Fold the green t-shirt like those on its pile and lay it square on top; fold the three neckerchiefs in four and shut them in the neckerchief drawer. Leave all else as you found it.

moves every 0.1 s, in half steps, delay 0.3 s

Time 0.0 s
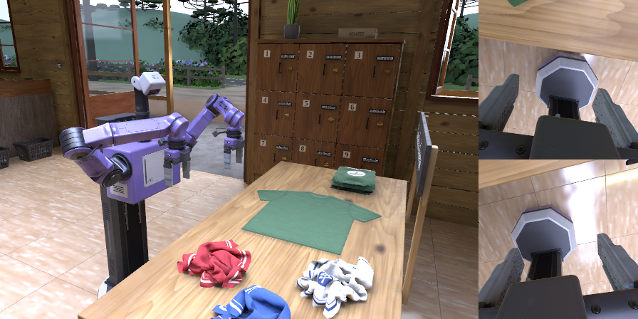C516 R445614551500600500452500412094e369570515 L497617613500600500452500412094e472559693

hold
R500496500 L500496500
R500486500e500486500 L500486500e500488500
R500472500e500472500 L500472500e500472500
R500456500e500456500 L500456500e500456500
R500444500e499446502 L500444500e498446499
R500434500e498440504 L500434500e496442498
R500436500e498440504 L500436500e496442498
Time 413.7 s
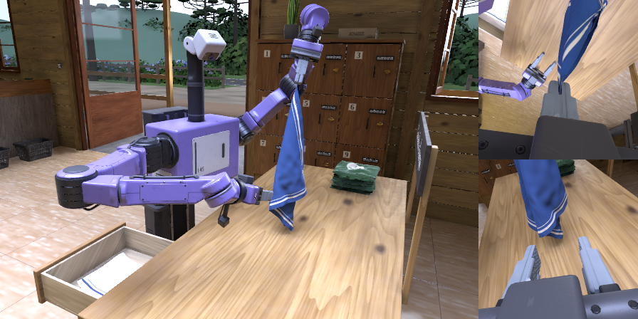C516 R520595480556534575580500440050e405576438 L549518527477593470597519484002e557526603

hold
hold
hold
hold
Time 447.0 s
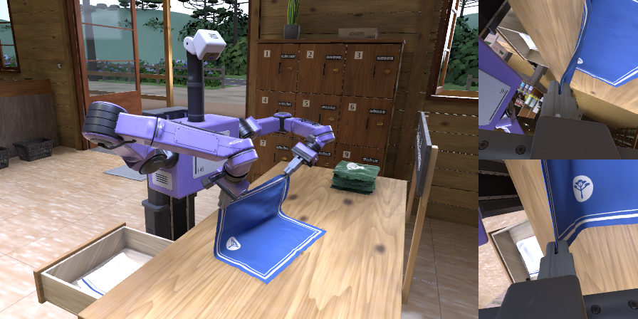C516 R493609482478587544570546445002e426539444 L551608555431562464565531430002e559569652

R538548465e548526491 L540548461505500503500
R536550464503500503500e548528491 L540550461505500503500
R536550466e548526496 L540548461505502503500
R535550468503500503500e548528496 L539550463
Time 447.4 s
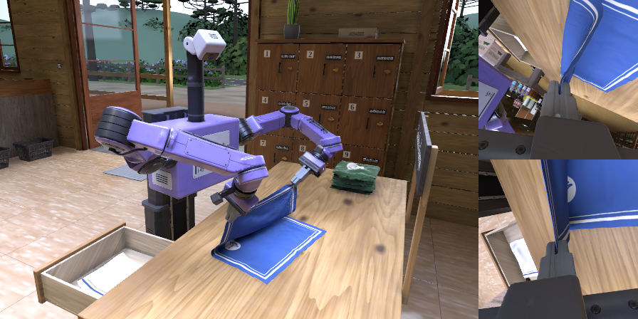C516 R498617476476586545569548446002e434543443 L557615549430562465564534431002e565562642

R534550469503500503500 L537550467505502503500
R533550471502500505500 L535552468505500503500
R531550470502500505500 L535552468505500503500
R531552470502500505500 L535552468505500503500
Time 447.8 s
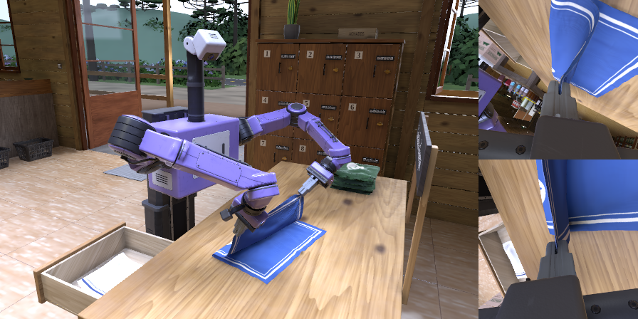C516 R503624471474585547568550447002e440546442 L562622543428562468563536431002e569560633

R531552470503500503500 L535552468505502503500
R531552470505500504500 L535552468505502503500
R530548472 L534550469505502503500
R522536481 L525536479
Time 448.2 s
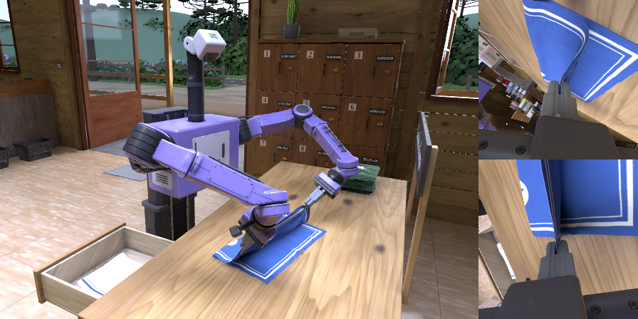C516 R509632466472583548566553447002e448551442 L568631538427562470562540432002e573561622

R511520490 L515520487
L504506495
hold
hold
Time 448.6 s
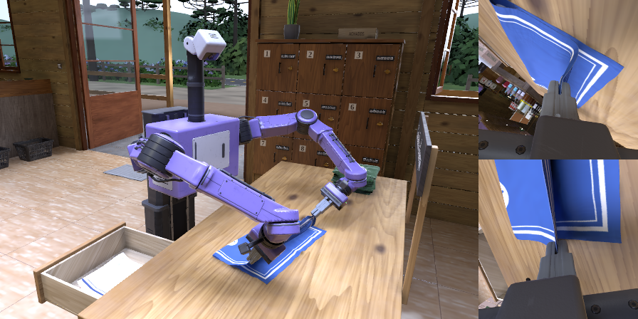C516 R513640462470581550565556449002e456557443 L574639533426561473560543432002e576565611

hold
R501500498
hold
hold
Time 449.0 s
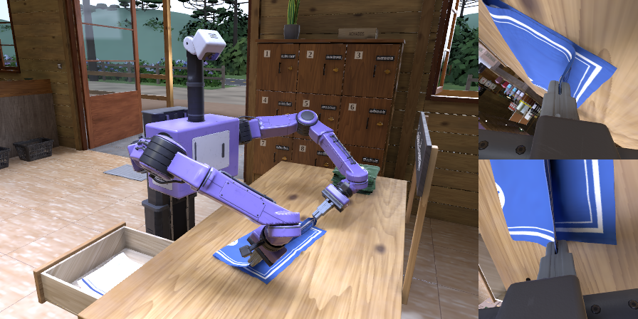C516 R514641461470582550566555449002e456557443 L574640532426561473560543432002e576565609

hold
hold
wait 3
R503506497501500503500 L504508495502500501500
R510514493 L509516491504500502500
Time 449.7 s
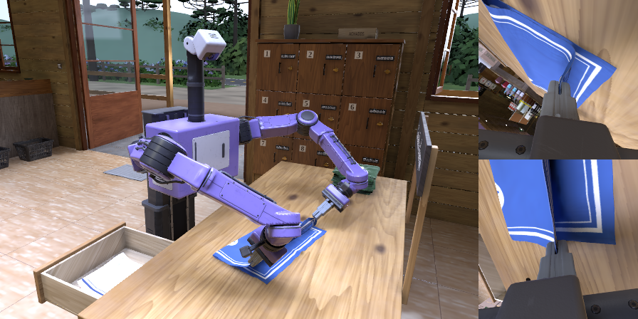C516 R514641461470581550565555449002e456558443 L574640532426561473560543432002e576565609

R514522489503500503500 L515524487
R517524488 L517526486504502500500
R515524487 L517526486504502500500
R514524489501500503500 L516524485504502500500
R514524489 L515524487504502500500
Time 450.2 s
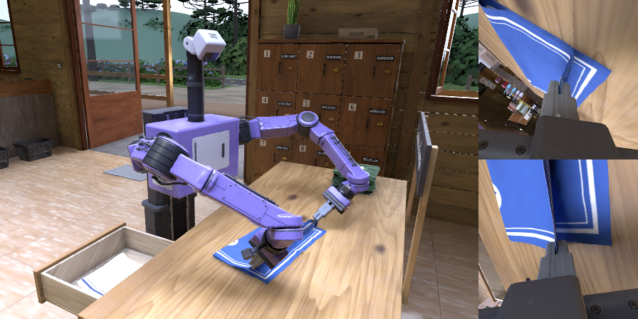C516 R515643460469581550565557449002e460560443 L576642531425561474560544433002e577567605

R514522489501500503500 L515524487
R510516492 L511518490
hold
hold
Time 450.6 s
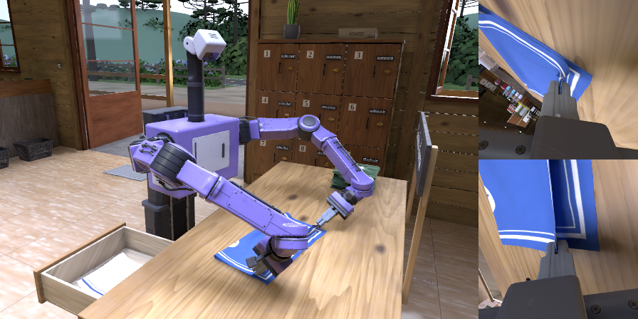C516 R517647458468580551564558449002e462563444 L578646529425562476559545433002e577569601

hold
L499500502502500501500
hold
hold
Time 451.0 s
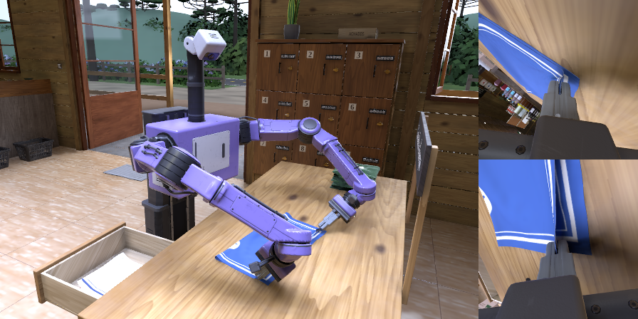C516 R519649457468580551564558450002e464565445 L579648527425562477559546433002e577571598

L500500500
hold
R500496500 L500496500
R501494498502500501512 L500494500500500500512
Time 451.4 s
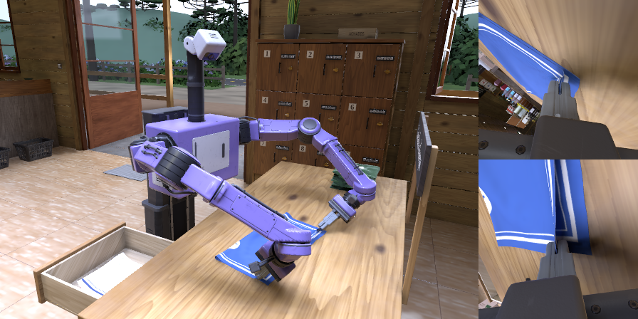C516 R519649457468580551564558450002e464565445 L579648527425562477559547434002e577571598

R503492499 L503492499
R507488494500500500507 L509488500500500500510
R512480488 L520482500
R516466479500500500506 L531472505500500500506
R520450472 L540460509
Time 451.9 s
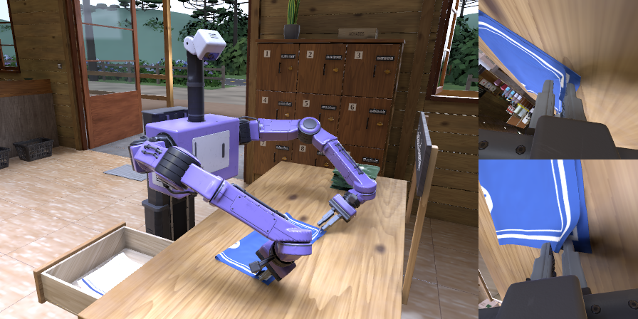C516 R519648457467579552564559450020e465565445 L580647527425562477559547434020e577571598

R518450475 L537458510
R512464483
hold
hold
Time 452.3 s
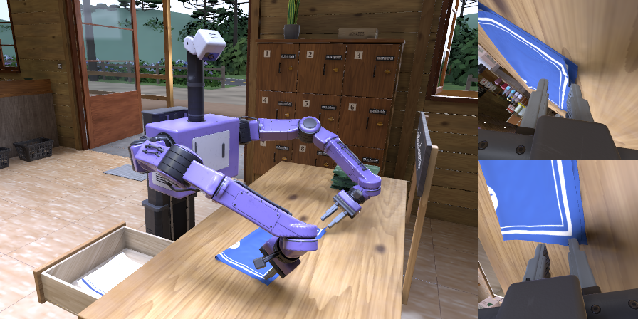C516 R522641453468579552564559450026e466563447 L585642528425562477559547434026e576570597

L501498498
hold
hold
R499494511496508500504 L496494498500512491504
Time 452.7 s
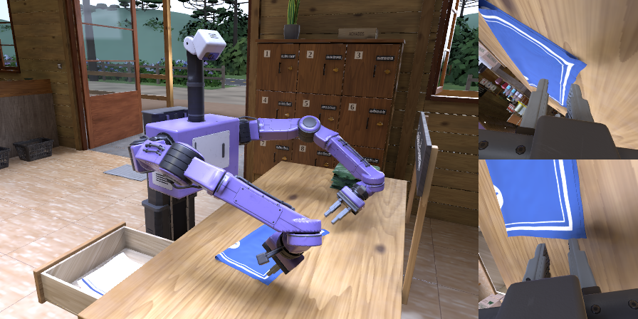C516 R523639452467579552564559450026e467563447 L587640529425562477559547434026e576569597

R501488522491516500508e477476492 L495488496500522480508
R502484529487520499500e472468489 L493484492502532472500e494470484
R502482534487522499504 L492480490501536470504
R502480534487524499500 L492480490501536470500
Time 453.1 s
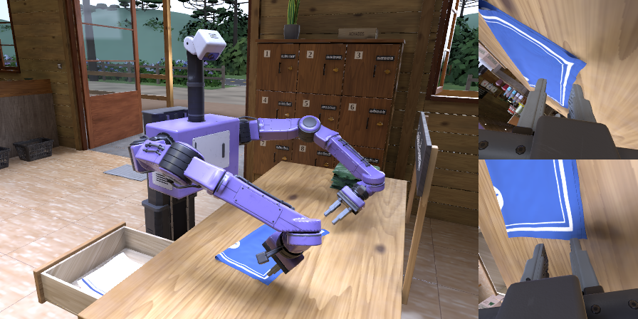C516 R523638453469580551562558447034e465561447 L587639528426565480557544431034e576568596

R504480535487524500504 L493480490501536470504
R504480535487524500500 L495482491503536470500
R504480535487524500504 L496480489503536469504
R504480535487524500500 L494480489503538469500
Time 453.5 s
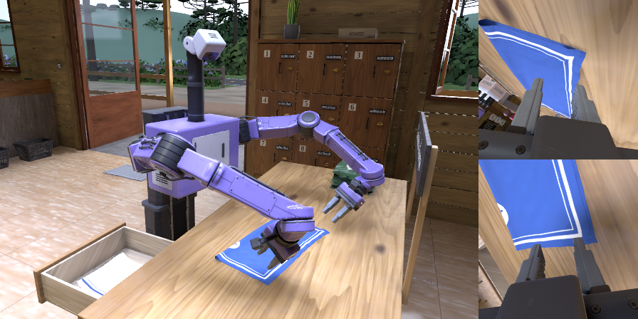C516 R523636458475584549556554437042e462557446 L585636527434575493550536422042e575564594

R502482534487524499504 L494478489502538468504
R502482534487522499500 L494478489501536470500
R501484536487524500504 L495480487500536471504e488470488
R501490547484530501500 L486490478497536479500
